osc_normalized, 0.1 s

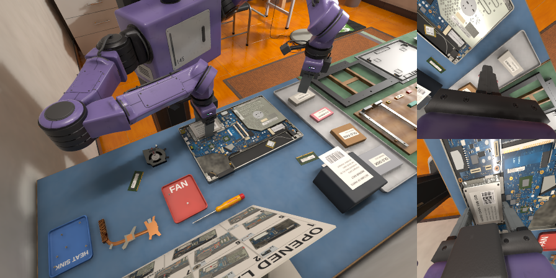R 321 -148 828, -5 2 -100, 94 -34 -5, 70. L 517 130 922, 0 0 -100, -34 94 0, 0. Base. Camera 697 -489 1390, -45 43 -78, 73 68 -4

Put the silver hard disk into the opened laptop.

[0.000, 0.000, 0.000, 0.002, 0.003, 0.000, -0.69, 0.000, 0.000, 0.000, 0.000, 0.000, 0.000, 1.00, 0.000, 0.000, 0.000]
